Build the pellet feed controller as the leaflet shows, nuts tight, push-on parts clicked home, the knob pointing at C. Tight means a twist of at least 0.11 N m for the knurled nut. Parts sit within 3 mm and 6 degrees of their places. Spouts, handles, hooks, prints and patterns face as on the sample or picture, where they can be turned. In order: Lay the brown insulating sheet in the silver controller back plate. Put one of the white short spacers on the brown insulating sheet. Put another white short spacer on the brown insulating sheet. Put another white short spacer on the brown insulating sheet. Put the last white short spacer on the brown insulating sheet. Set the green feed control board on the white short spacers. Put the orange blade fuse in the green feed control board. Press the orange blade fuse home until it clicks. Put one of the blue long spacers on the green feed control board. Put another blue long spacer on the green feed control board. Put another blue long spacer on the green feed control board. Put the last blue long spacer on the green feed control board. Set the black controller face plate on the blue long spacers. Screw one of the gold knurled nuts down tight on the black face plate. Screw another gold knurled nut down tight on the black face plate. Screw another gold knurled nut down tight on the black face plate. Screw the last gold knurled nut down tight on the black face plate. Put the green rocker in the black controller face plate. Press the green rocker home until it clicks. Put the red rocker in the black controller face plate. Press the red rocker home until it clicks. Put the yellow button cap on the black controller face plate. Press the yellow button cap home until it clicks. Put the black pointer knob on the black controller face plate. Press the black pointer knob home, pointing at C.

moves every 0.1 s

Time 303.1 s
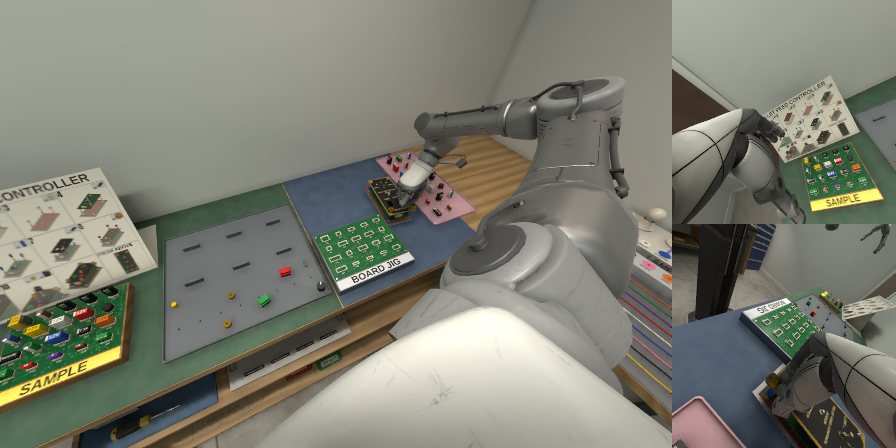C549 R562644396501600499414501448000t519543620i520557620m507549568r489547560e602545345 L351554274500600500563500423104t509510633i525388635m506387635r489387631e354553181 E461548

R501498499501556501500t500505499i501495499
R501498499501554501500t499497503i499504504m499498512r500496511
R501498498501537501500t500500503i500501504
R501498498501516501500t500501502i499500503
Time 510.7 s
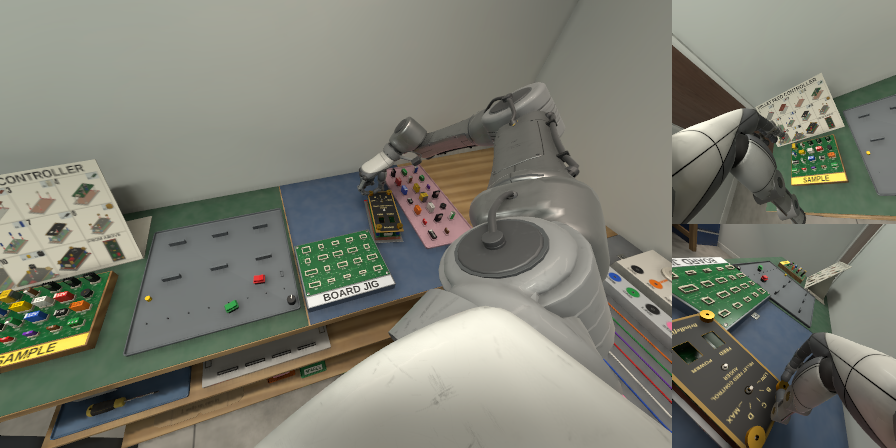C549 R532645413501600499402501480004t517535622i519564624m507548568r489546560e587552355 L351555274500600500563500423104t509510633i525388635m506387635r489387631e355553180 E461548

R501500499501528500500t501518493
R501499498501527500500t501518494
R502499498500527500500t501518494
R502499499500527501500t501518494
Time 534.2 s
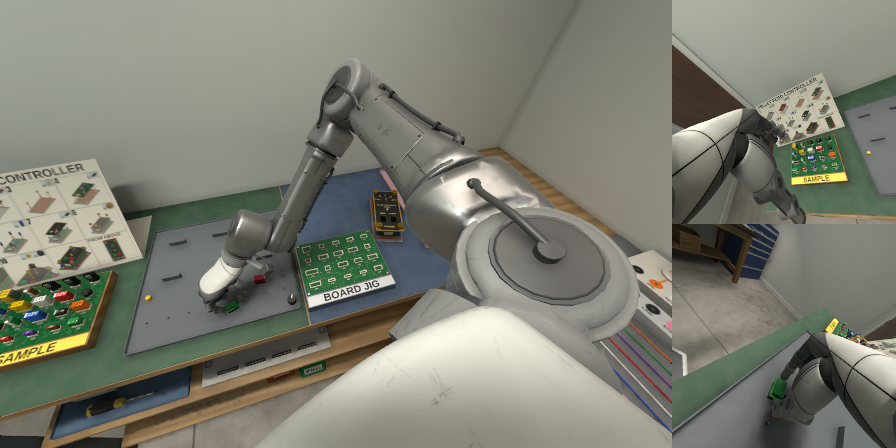C549 R433652314498600499418498443018t515527634i516575635m507547580r489543572e511545363 L351555274500600500563500423104t509510633i525388635m506387635r489387631e355553180 E461548

Rt501505500
Rt501504500i500495500
Rt500504500i500495500
Rt500502499i500496499
Rt500508498i501492498m500500498r500500498
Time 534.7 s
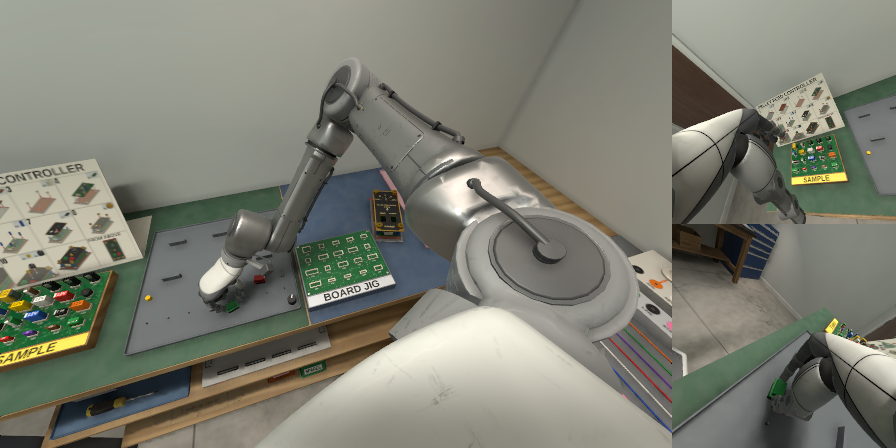C549 R433651313498600499418498443012t515531635i516570636m507547580r489543572e511545363 L351555274500600500563500423104t509510633i525388635m506387635r489387631e355553180 E461548

Rt501513496i502487496m500500496r500500497
Rt501514496i502487496r500500497
Rt501515496i502486496m500500497r500500497
Rt501514496m500500497r500500497
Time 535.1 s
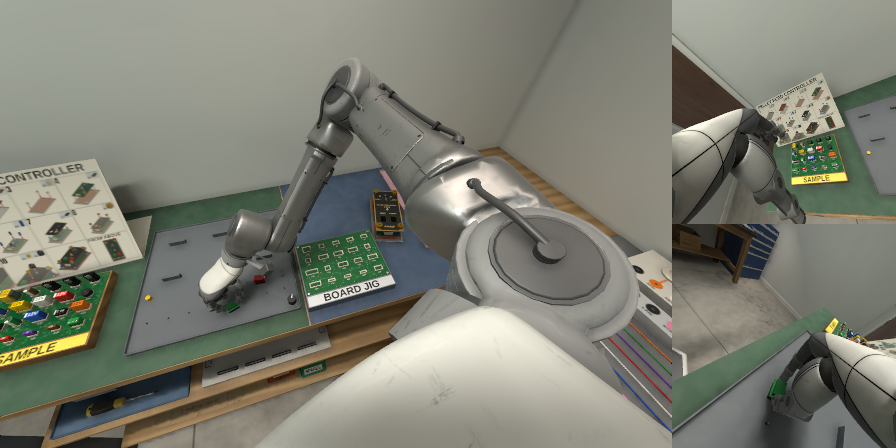C549 R433652314498600499418498443010t516532634i517569635m507548576r489543568e511545363 L351555274500600500563500423104t509510633i525388635m506387635r489387631e355553180 E461548

Rt501514496m500500497r500500497
Rt501514496m500500497r500500497
R501496500t501514496m500500497r500501497
R501492500t501514496m500500497r500501497
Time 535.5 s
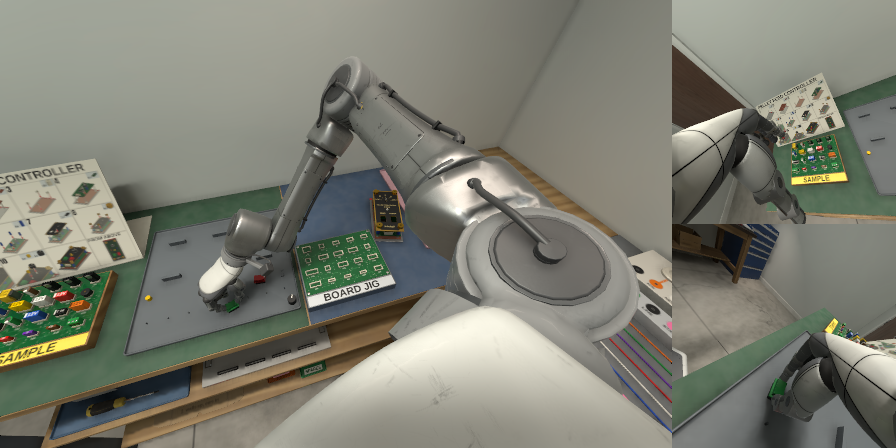C549 R433651314498600499418498443010t516532634i517569635m507548572r489544564e511545363 L351555274500600500563500423104t509510633i525388635m506387635r489387631e355553180 E461548

R502486500t501514496m500500497r500501497
R502479500t501514496m500500497
R503470502500501500500t501514496m500501497r500501498
R506462506500504499500t501514496
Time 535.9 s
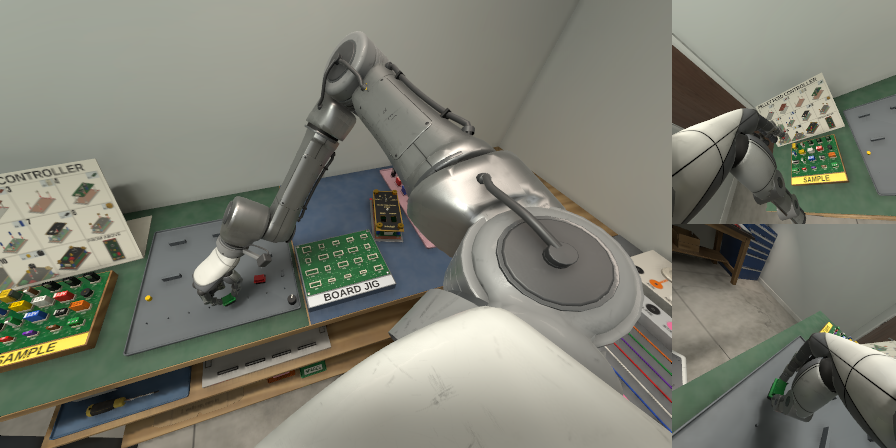C549 R434640314498600499417498444010t516532634i516569635m507548568r489545561e512536363 L351555274500600500563500423104t509510633i525388635m506387635r489387631e355553180 E461548

R514465516499509499500t501514496r500502499
R523477529499515499500t501514496
R530489538499519498500t501514496
R533496542499520498500t501514496e543496505
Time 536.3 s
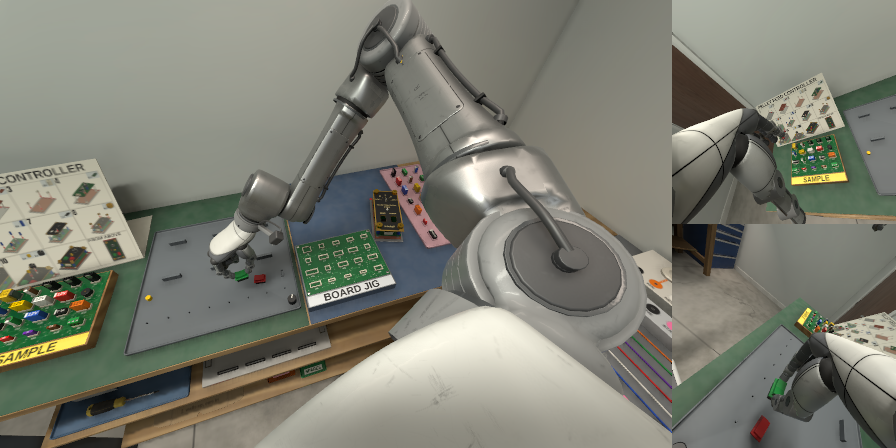C549 R443632327500600498407500465010t516532634i516569635m507549568r489547560e526527365 L351555274500600500563500423104t509510633i525388635m506387635r489387631e355553180 E461548

R533500542499521498500t501514496e541498503
R532500541499522498500t501514497
R533499539499522498500t501514497
R535499537498522499500t501514496
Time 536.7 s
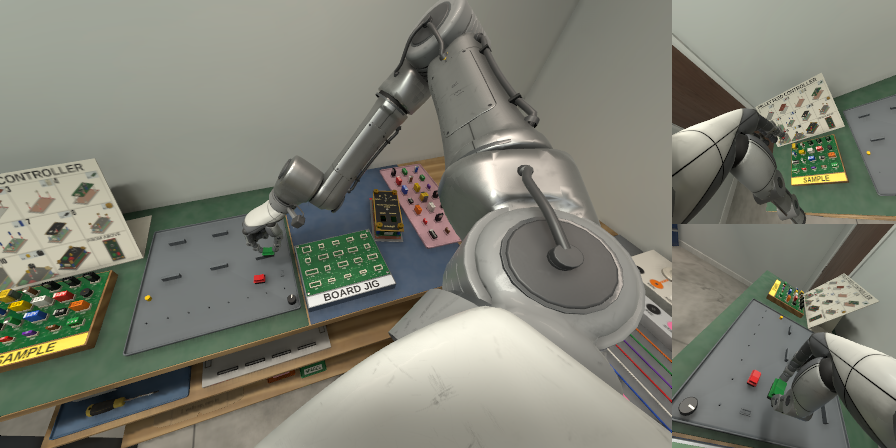C549 R457632345502600495400501496011t515532634i516569635m507549568r489547560e546526365 L351555274500600500563500423104t509510633i525388635m506387635r489387631e355553180 E461548

R535500536498522499500t501514496
R535500536499522499500t501514496
R535500534499522499500t500514496
R536499533498522499500t500514496e531498491
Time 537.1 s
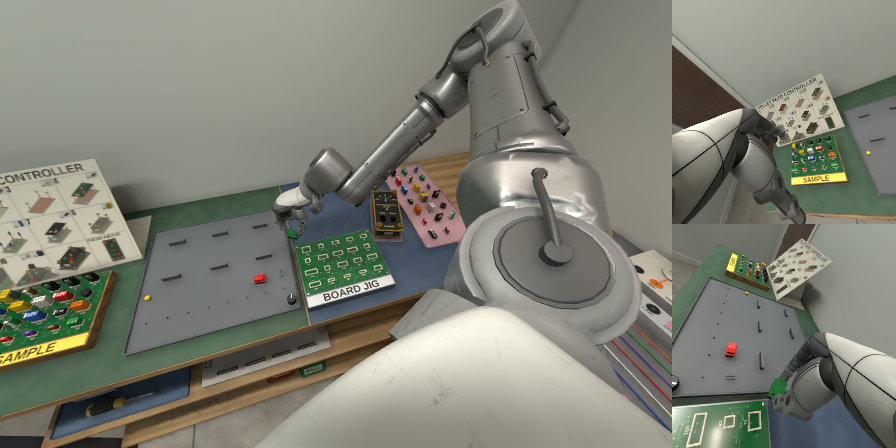C549 R472632360500600492404503529010t516532634i516569635m507549568r489547560e564527362 L351555274500600500563500423104t509510633i525388635m506387635r489387631e355553180 E461548

R536500531498522499500t500514496
R536499529499522499500t500514496e531503490
R537499526498522499500t500514496e531504489
R539500525498522499500t500514496
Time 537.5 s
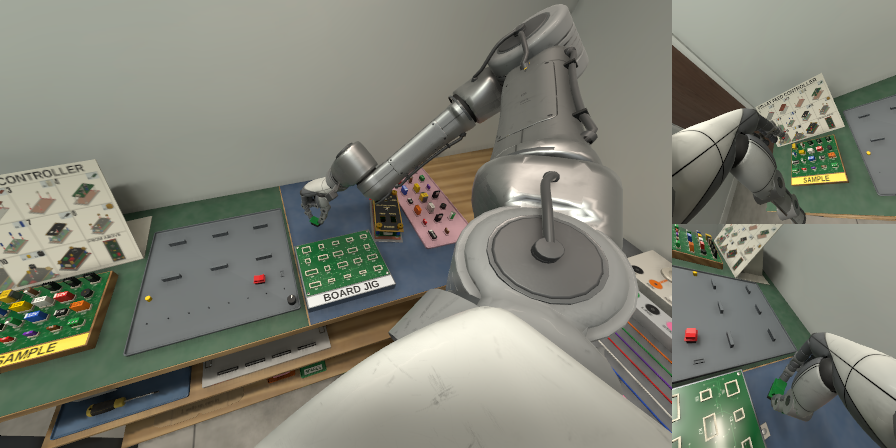C549 R488632373498599488419505559010t516532634i516569635m507549568r489547560e579528357 L351556274500600500563500423104t509510633i525388635m506387635r489387631e355553180 E461548

R539500523499522500500t500514496
R539499520499522500500t500514496
R540499517498522500500t500514496
R540499514498522500500t500514496
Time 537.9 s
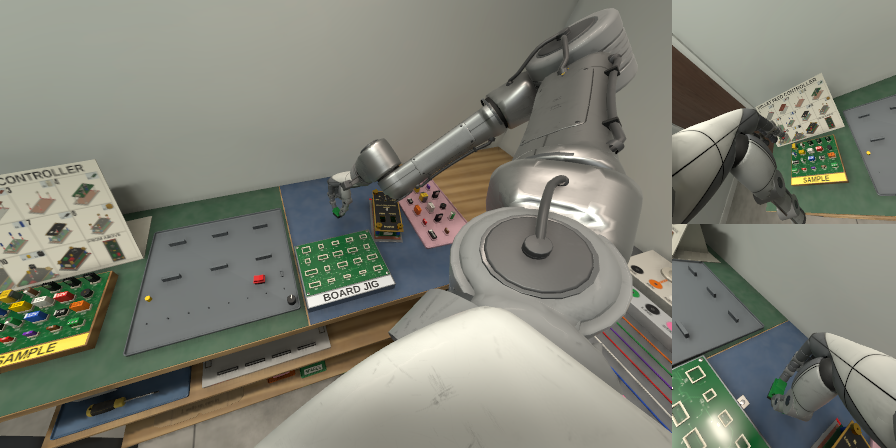C549 R505632381494599487443507582010t516532634i516569635m507549568r489547560e591528350 L351556274500600500563500423104t509510633i525388635m506387635r489387631e355553180 E461548

R541500511499522501500t500514496
R542500509499522501500t500514496
R543499506499522501500t500514496
R543499503498522501500t500514496
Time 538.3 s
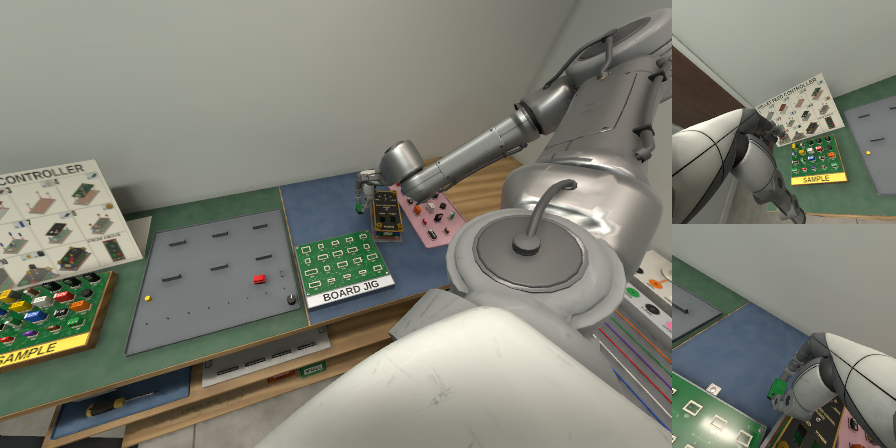C549 R523632385487598488473508596010t516532634i516569635m507549568r489547560e601527342 L351556274500600500563500423104t509510633i525388635m506387635r489387631e355553180 E461548

R543500500498521501500t500514496
R542501498499520501500t500514496
R535505497499517500500t500514496
R524511497499512500500t500514496
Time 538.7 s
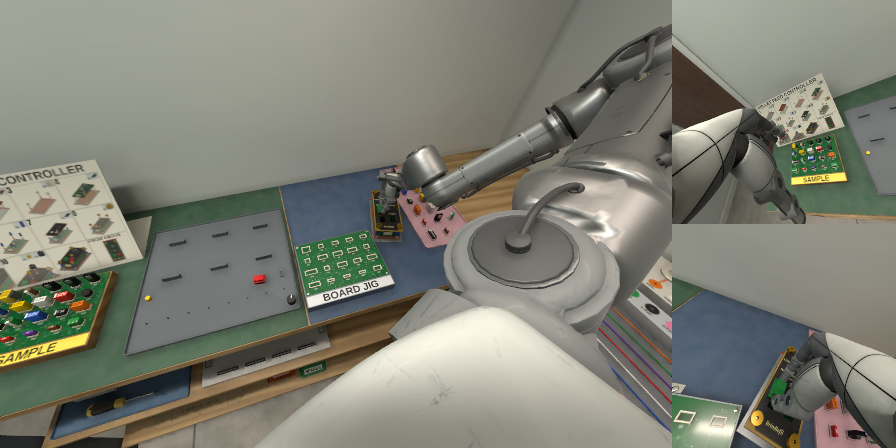C549 R538634385483598490500511599010t516532634i516569635m507549568r489547560e608525335 L350556274500600500563500423104t509510633i525388635m506387635r489387631e354553181 E461548

R514511498500507500500t500514496
Rt500514496
R501501498t500514496
Rt500514496
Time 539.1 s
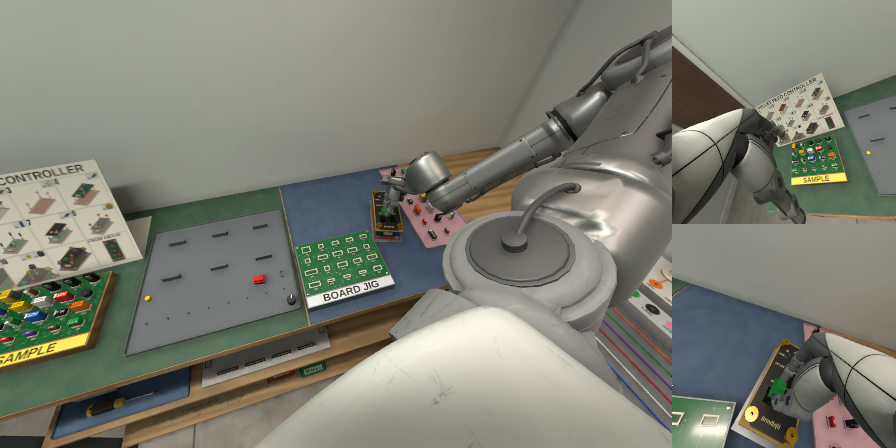C549 R541637385482598490504510599010t516532634i516569635m507549568r489547560e609526335 L350556274500600500563500423104t509510633i525388635m506387635r489387631e355553180 E461548

Rt500514496
Rt500514496
Rt500514496
R499499499t500514496
Rt500514496
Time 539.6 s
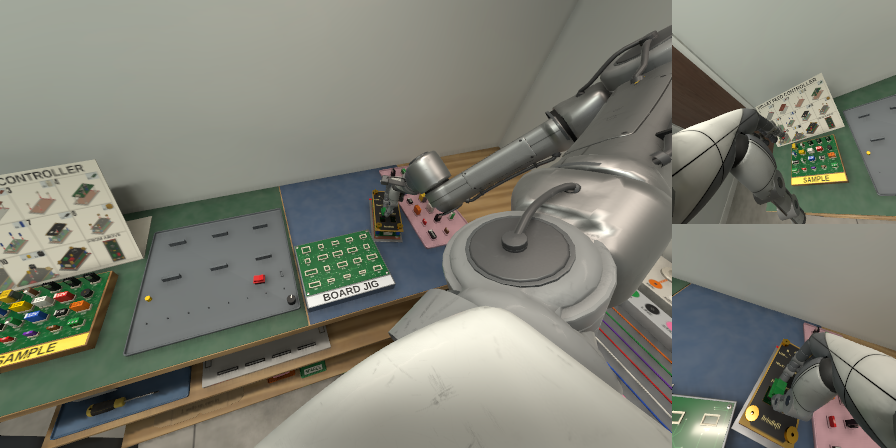C549 R540637385482598490504510599010t516532634i516569635m507549568r489547560e609526335 L350556274500600500563500423104t509510633i525388635m506387635r489387631e355553180 E461548

Rt500514496
Rt500514496
Rt500514496
R500500499t500514496
R499504498t500514496
R498508497t500514496
R498507498t500514496
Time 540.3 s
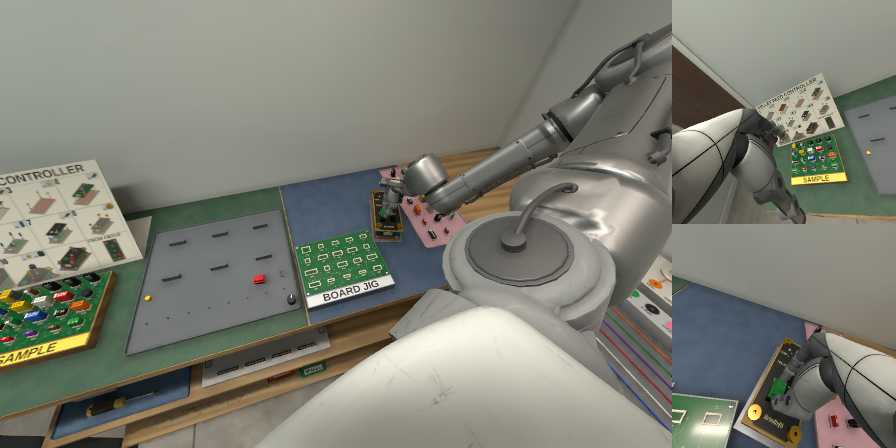C549 R540638384482598490503510599010t516532634i516569635m507549568r489547560e608527336 L350556274500600500563500423104t509510633i525388635m506387635r489387631e355553180 E461548

R500504499t500514496
R502502500t500514496
R502500500t500514496
R502499500t500514496
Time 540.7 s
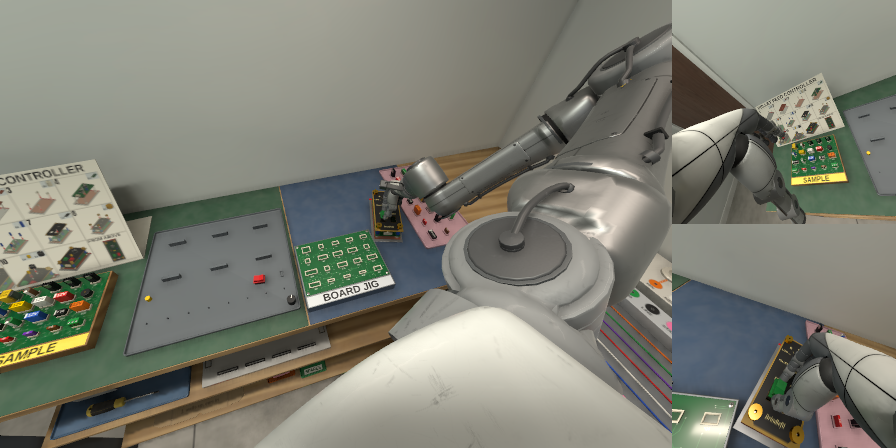C549 R540640384482598490504510599010t516532634i516569635m507549568r489547560e607528337 L350556274500600500563500423104t509510633i525388635m506387635r489387631e355553180 E461548

R502499501t500514496
R501500500501500498500t500514496
R500500499503500496500t500514496
R498501498504500495500t500514496
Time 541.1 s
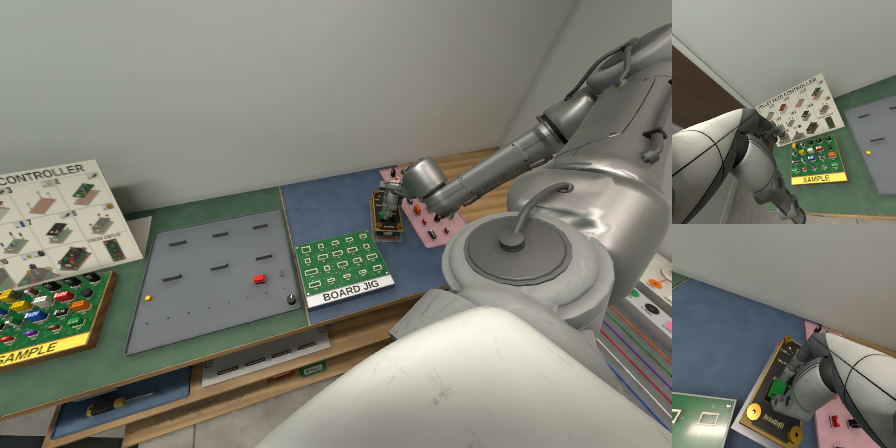C549 R540640385485599492504509600011t515532634i516569635m507549568r489547560e607528338 L350556275500600500563500423104t509510633i525388635m506387635r489387631e355553181 E461548

R498502498504500494500t500514496
R497502498504500493500t500514496
R497501497505500493500t500515496
R497502497505500493500t500515496
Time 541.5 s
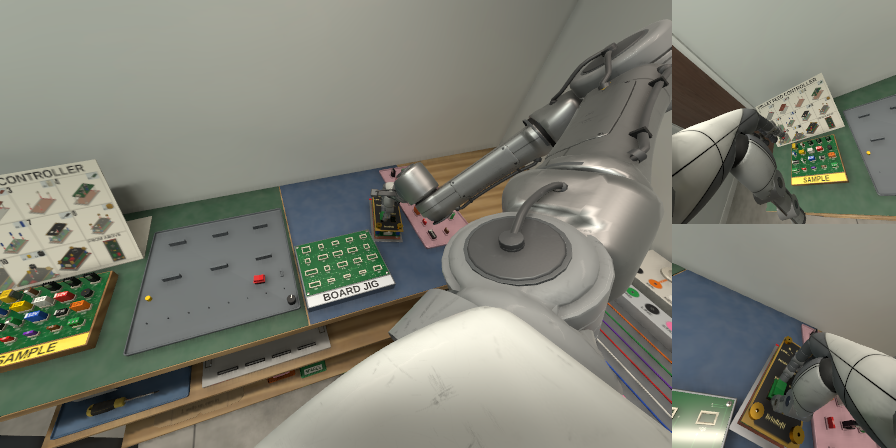C549 R539641384494600498504502600011t515531634i517568635m507549568r489547560e604530341 L350556275500600500563500423104t509510633i525388635m506387635r489387631e355553181 E461548

R498503497504500494500t500515496
R498503497t500515496
R500502498t500515496
Rt500515496
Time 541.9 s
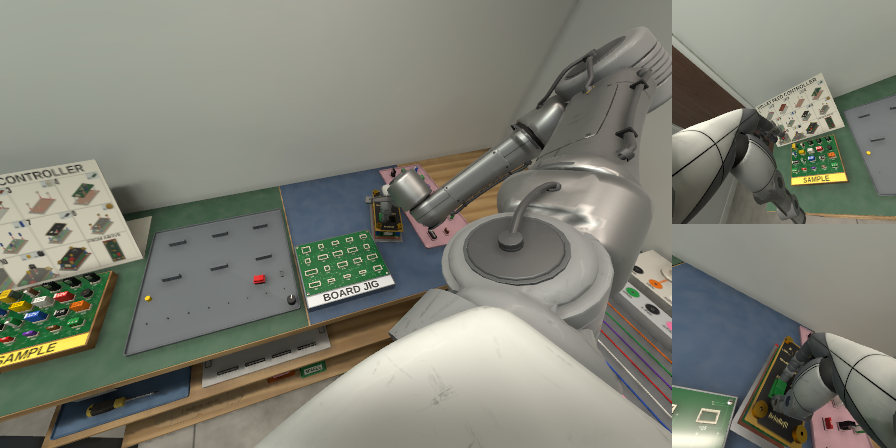C549 R539642384500600502504498600011t515531634i517568635m507549568r489547560e602532343 L351556274500600500563500423104t509510633i525388635m506387635r489387631e355553180 E461548

Rt500515496
R500499499t500515496
Rt500515496
Rt500511497i502490497
Rt500504499i501497499
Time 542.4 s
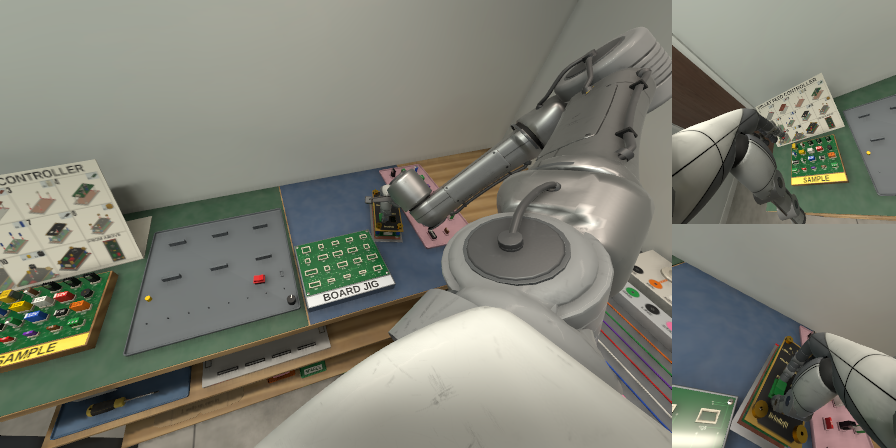C549 R539642384500600502504498600011t515531634i517568635m507549568r489547560e602532343 L350556274500600500563500423104t509510633i525388635m506387635r489387631e355553180 E461548

Rt500499500i500501500
hold
Rt500499500
Rt500499500i500501500
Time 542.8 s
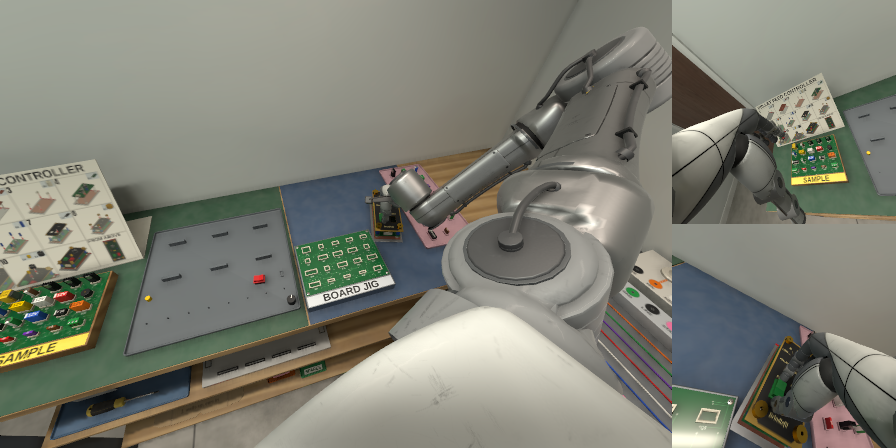C549 R539642384500600502504498600014t515529634i517570635m507549568r489547560e602532343 L350556274500600500563500423104t509510633i525388635m506387635r489387631e355553180 E461548

Rt500497500i500503500
Rt500497500i500504500
Ri500503500m500499502r500499502
Rm500499506r500498505
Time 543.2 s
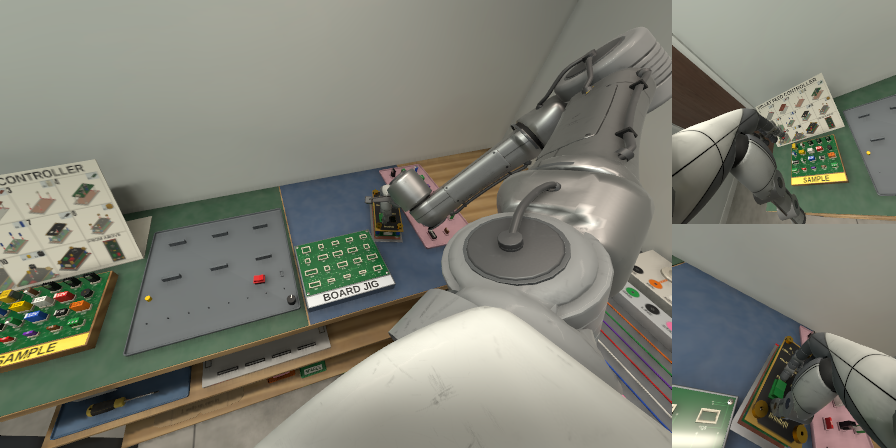C549 R539642384500600502504498600018t515527634i517574635m507548569r489546561e602532343 L350556274500600500563500423104t509510633i525388635m506387635r489387631e355553180 E461548

Rt500501500r500497507
R500497499m500500507r500498507
R500494499501500499500m500501504r500499506
R501492499503500499500m500501504
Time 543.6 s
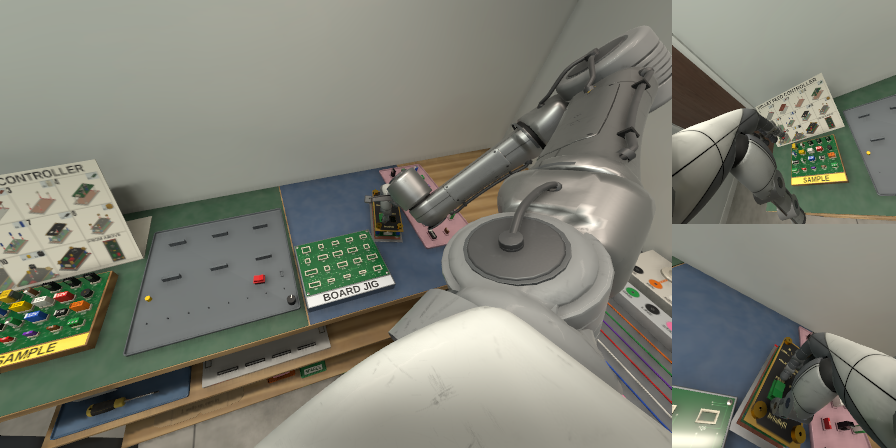C549 R539641384500600503504497600017t515528634i517574636m507548576r489544570e602532343 L350556274500600500563500423104t509510633i525388635m506387635r489387631e355553180 E461548

R502492499505500500500m500500502
R502494499504500500500m500500502r500500501
Rm500500502
Rm500500502
hold
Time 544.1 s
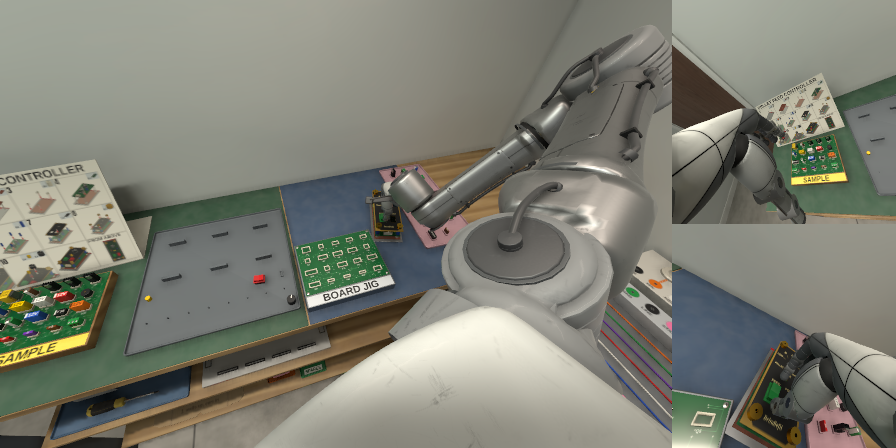C549 R539639384501600507504493600017t515528634i517574636m507548579r489544571e603531342 L350556274500600500563500423104t509510633i525388635m506387635r489387631e355553180 E461548

Rt500502500i499498500m500499501
Rt501505500i500495500
Rt501505500i500495500
Rt501505500i500494500
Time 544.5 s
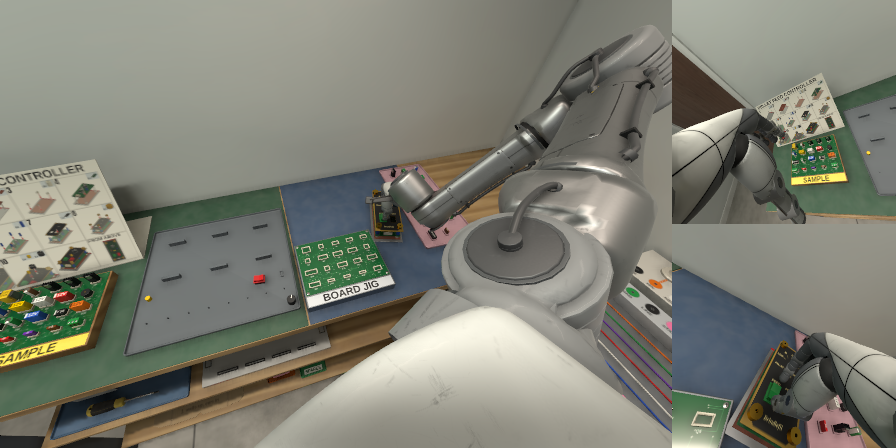C549 R539639384501600507504493600010t516532634i517570636m507547580r489544571e603531342 L350556274500600500563500423104t509510633i525388635m506387635r489387631e355553180 E461548

Rt501504500i500494500
Rt500504500i500494500
Rt501504500i501494500
Rt501504500i501494500
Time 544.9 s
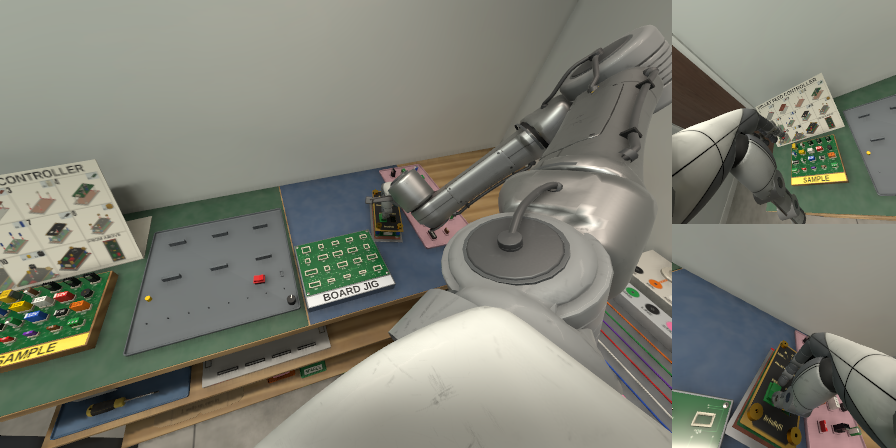C549 R539639384501600507504493600002t516537634i517563636m507547580r489544571e603531342 L350556274500600500563500423104t509510633i525388635m506387635r489387631e355553180 E461548

Rt501504500i501494500
Rt501504500i501494500
Rt501504500i501494499
Rt500504500i500496499
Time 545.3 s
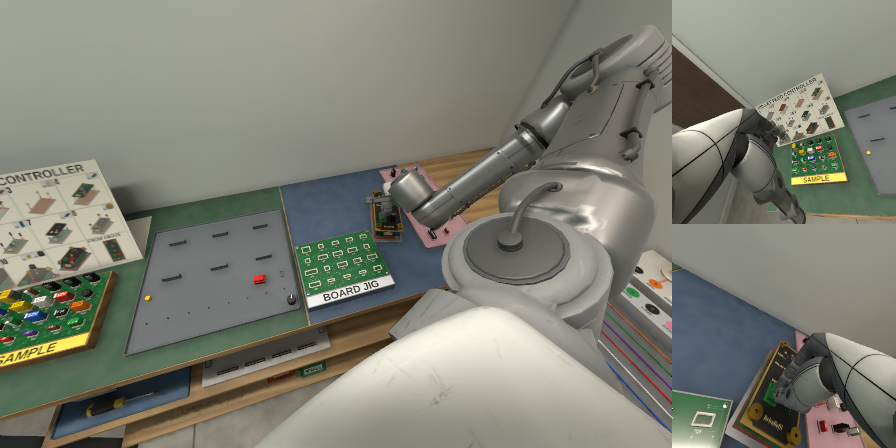C549 R539639384501600507504493600000t517541634i518556636m507547580r489544571e603531342 L350556274500600500563500423104t509510633i525388635m506387635r489387631e355553180 E461548

Rt501504500
hold
Rt501509497i502491497m500500499r500500499
Rt500504498i501494498m500500496r500500497
hold
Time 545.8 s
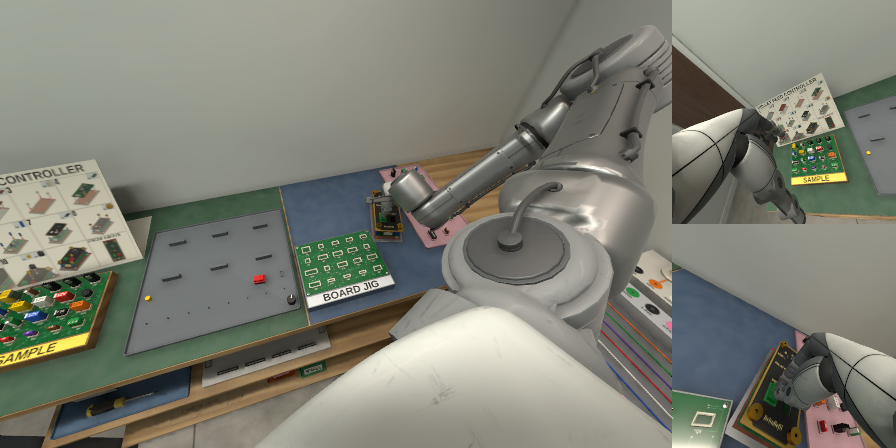C549 R539639384501600507504493600000t517543634i518556635m507547579r489544570e603531342 L350556274500600500563500423104t509510633i525388635m506387635r489387631e355553180 E461548

Rm500500497r500500497
Rm500500497r500500497
R501501498i501496499r500501498
R501502498r500501498
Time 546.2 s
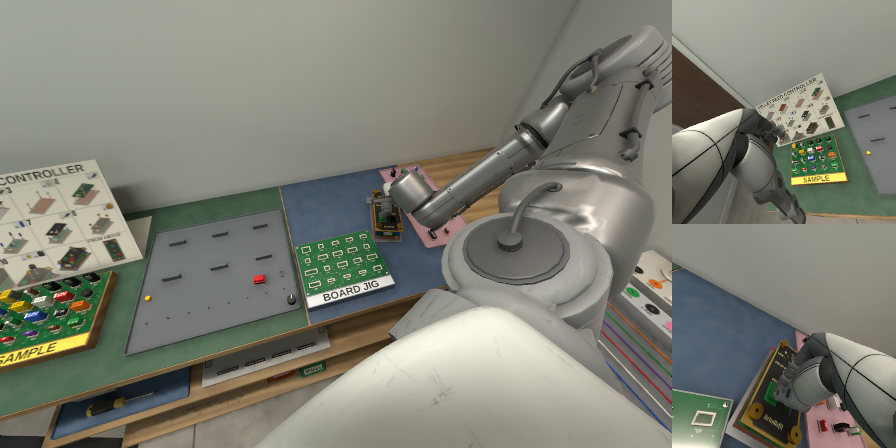C549 R540640384501600507504493600000t517543634i518555635m507547574r489544566e603531342 L350556274500600500563500423104t509510633i525388635m506387635r489387631e355553180 E461548

R500502499
R500503499
R501505499t503515494i503484493
R501508499t503528488i505472486m500500499r500500499
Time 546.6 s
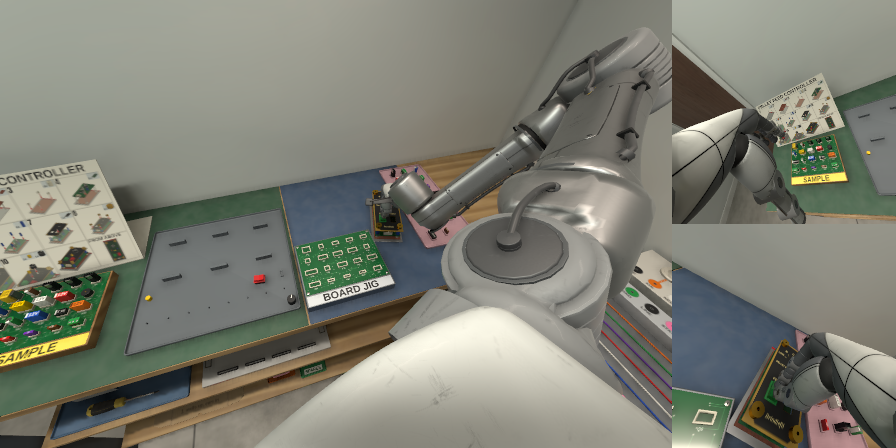C548 R539641384500600507504493600000t518544633i524554635m507547574r489545565e602532343 L350556275500600500563500423104t509510633i525388635m506387635r489387631e355553181 E461548

R501510500t504533483i504466480m500500497r500501497
R501513501500501500500t504531484i500469481
R501516501t503531484i504466480m500500497r500501497
R501519501t504531484m500501497
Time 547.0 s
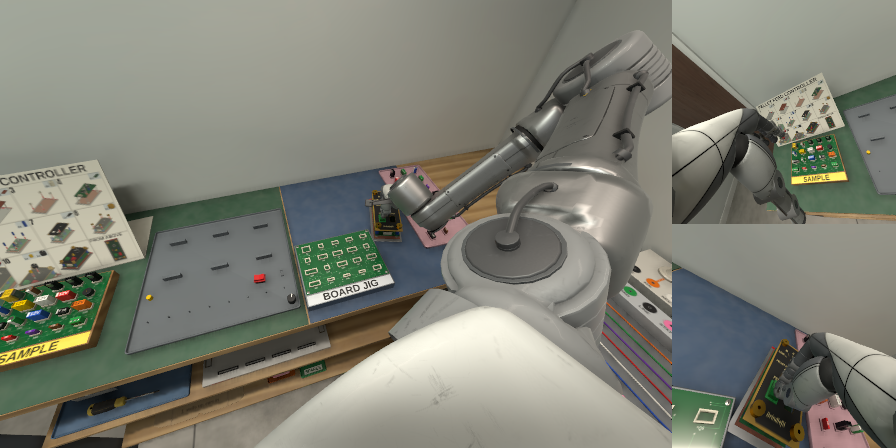C548 R539641385500600508505492600000t518546633i519555635m507547570r489546562e602533346 L350556275500600500563500423104t509510633i525388635m506387635r489387631e354554183 E461548

Rt504531485r500501498e490508509
Rt504530485m500501498
Rt504530485
Rt504530485
R501518501t503530485i505467481
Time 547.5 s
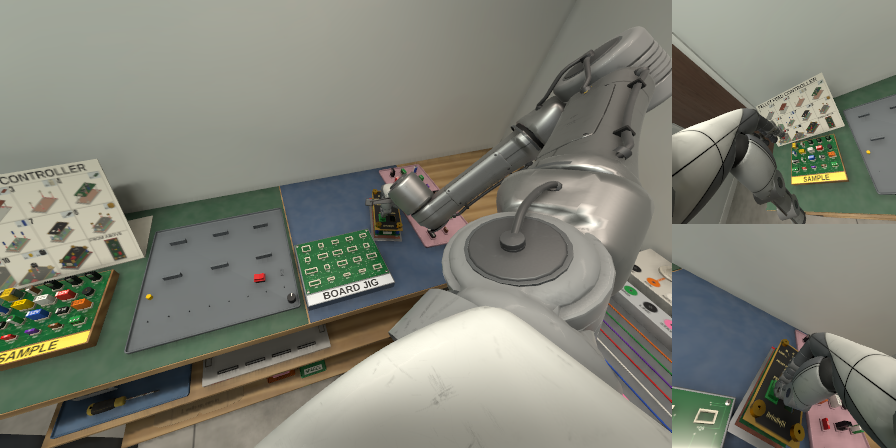C548 R539641385499600508505492600000t518546633i519555635m507548568r489547560e601532346 L350555275500600500563500423104t509510633i525388635m506387635r489387631e354553183 E461548

R501511501t501520491i503478489m500500503r500499502
R500504502t499499499i500500498m500499506r500499506
R500500501t497484501i497516500m500497509r500497510
R500496500t497483501i497518500m500498508
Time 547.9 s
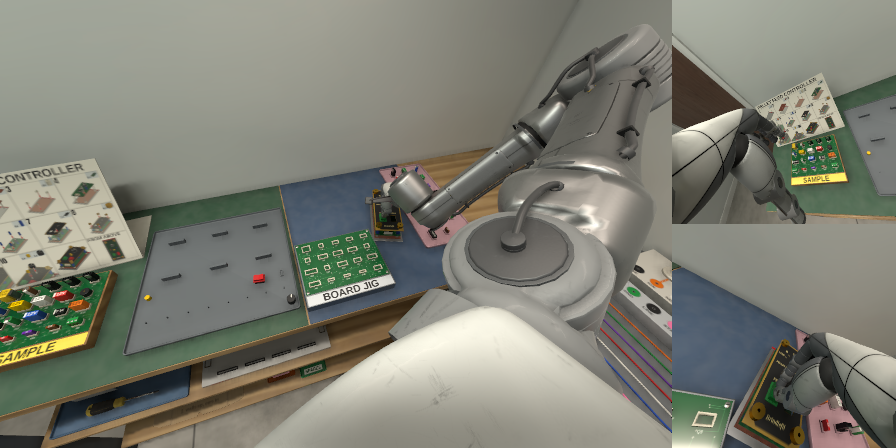C549 R539640384500600507505493600000t517541632i518560634m507546575r489544568e602531343 L350555275500600500563500423104t509510633i525388635m506387635r489387631e354553181 E461548

Rt497483502i497517501m500500507r500499505
Rt498487501m500500502r500500502
Rt500496500i500502500m499501502
Rt500501500
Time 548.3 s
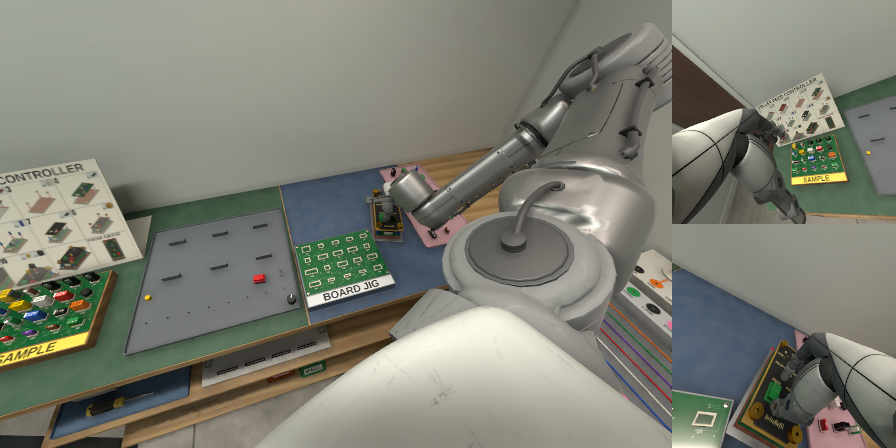C549 R539639384500600507505493600017t515526634i516573635m507547580r489544571e602531343 L350555274500600500563500423104t509510633i525388635m506387635r489387631e355553181 E461548

R500503500497500500500
R499507500495500500500
R499507500496500500500
R500506499
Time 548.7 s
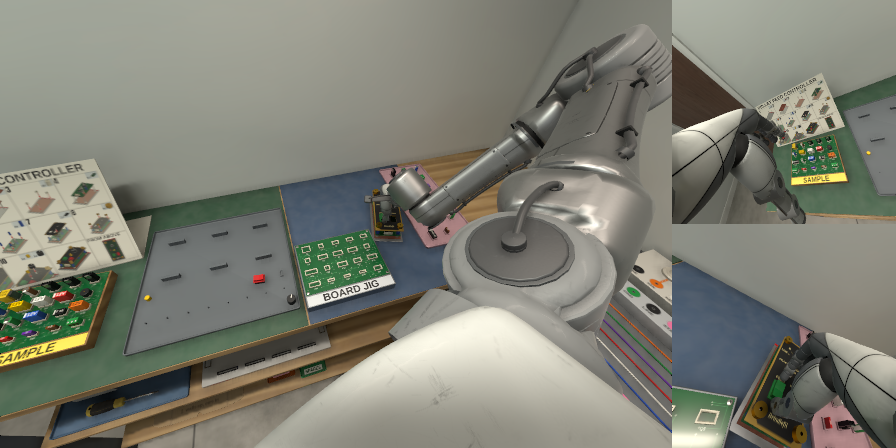C549 R539642384500600502505498600015t515528634i517573635m506547580r489544571e601531343 L350555274500600500563500423104t509510633i525388635m506387635r489387631e355553180 E461548

hold
R500501498
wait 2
Rt500501500
Rt501504500i500496500
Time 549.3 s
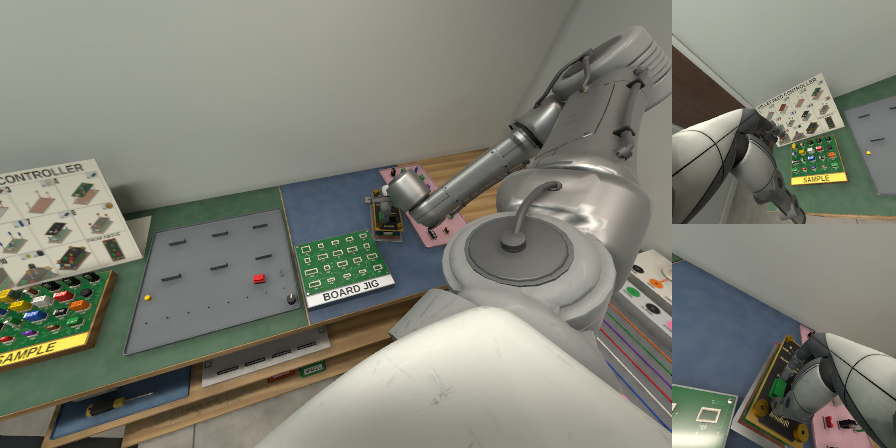C549 R539643384500600502505498600015t515529634i517573635m506547580r489544571e601532344 L350555274500600500563500423104t509510633i525388635m506387635r489387631e355553181 E461548

hold
Rt501505500i500496500
Rt501505500i499500500
Rt500504499i500496499m500500499r500500499
Rt500504499m500500497r500500497
Rt500505499i500494499m500500496
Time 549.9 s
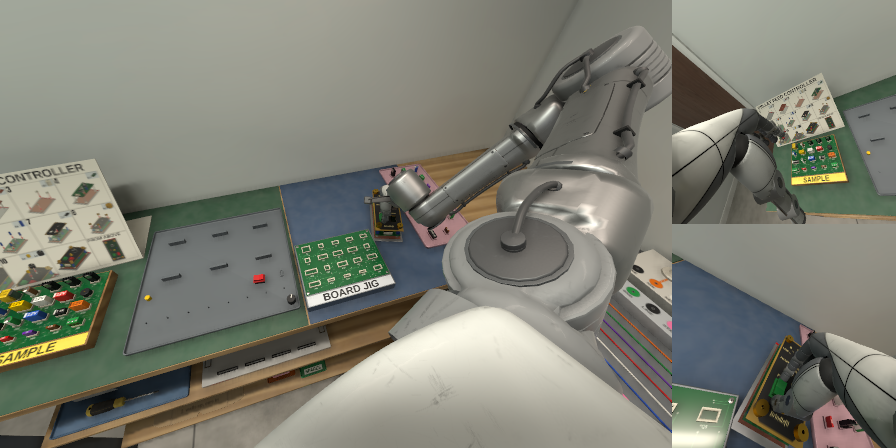C549 R539643384500600501505498600011t515531634i516571635m506547579r489544570e601532344 L350555275500600500563500423104t509510633i525388635m506387635r489387631e355553181 E461548

Rt500505499r500500497
Rt500505499m500500497r500501497
Rt500505499i501495499m500500497
R501499499t500505499
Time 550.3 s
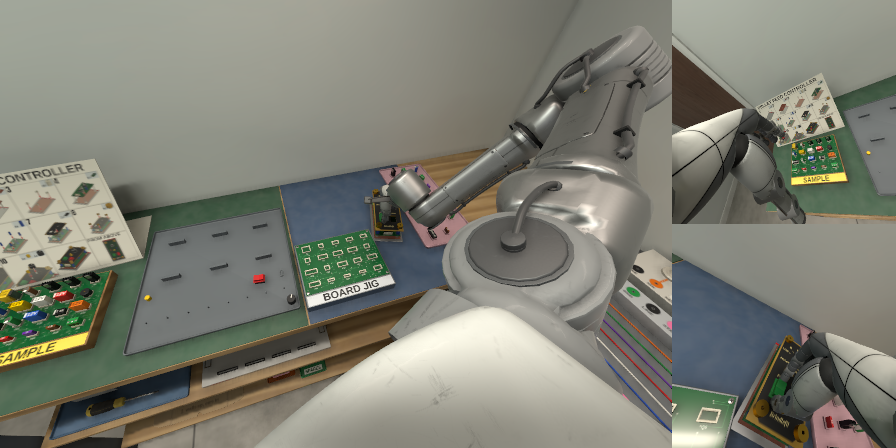C549 R539642384500600502505498600011t515531634i516570636m507547575r489544566e601532344 L350555274500600500563500423104t509510633i525388635m506387635r489387631e355553181 E461548

hold
R500498499
R500497499
R501496499
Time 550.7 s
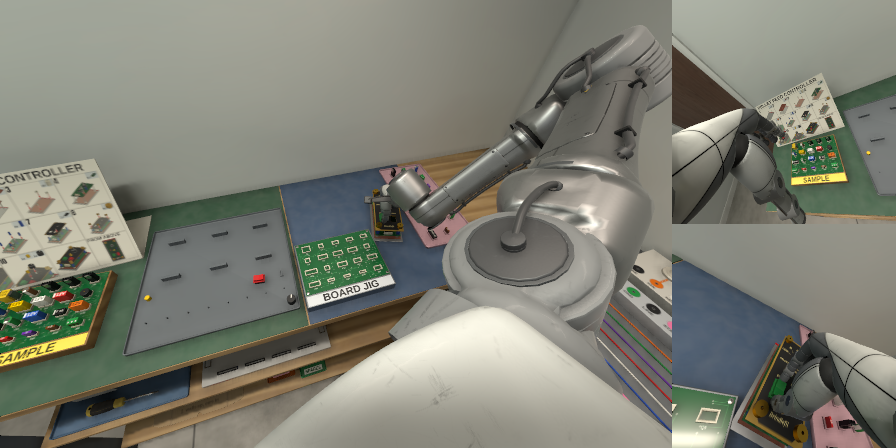C549 R539642384500600502505498600011t515531635i517570636m507547574r489545566e601532344 L350555274500600500563500423104t509510633i525388635m506387635r489387631e355553180 E461548

R501495499
R500496499
hold
Rt500506499r500500499
hold
Rt500504499i500496499
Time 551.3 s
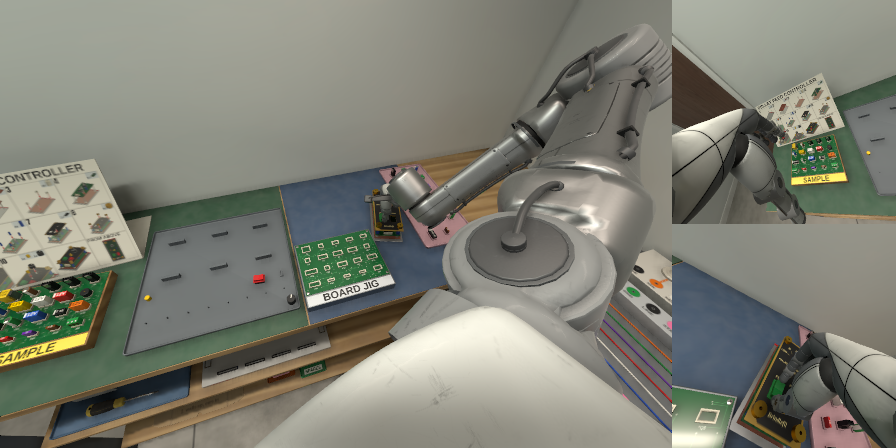C549 R539641384500600502505498600012t515531635i517570636m507547574r489545566e602531343 L350555274500600500563500423104t509510633i525388635m506387635r489387631e355553181 E461548

Rt500501500i500499500r500500501
Rt500499500i500501500r500500501
hold
Rt500499500i500501500
Rt500499500i500501500
Rt500497500i500503500
Rt499496500i500505500m500500502r500500502
Rr500499503
Rm500500502r500499504
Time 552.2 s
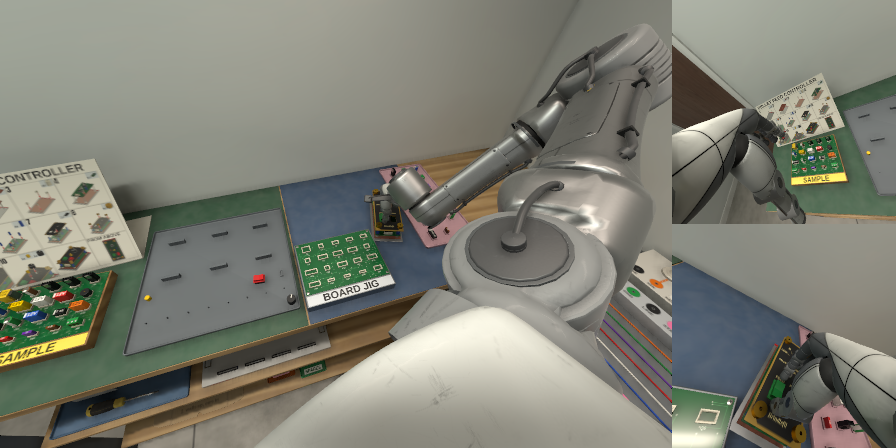C549 R539641384500600502505498600018t515527635i517575636m507547575r489544568e602531343 L350555274500600500563500423104t509510633i525388635m506387635r489387631e355553181 E461548

Ri499500500m500500502r500499503
Rm500500502
R500498499m500500502r500500501
R499493499500499500500m500500502
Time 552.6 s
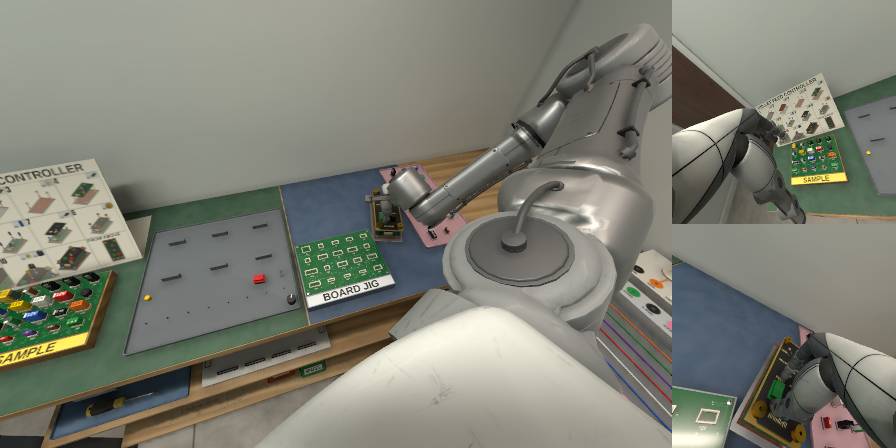C549 R539641384500600502505498600019t514526635i516576636m507547578r489543571e602531343 L350555274500600500563500423104t509510633i525388635m506387635r489387631e355553180 E461548

R497488500500498500500m500500502
R489485501500494501500m500500502
R478485502500490501500
R466490503500484500500
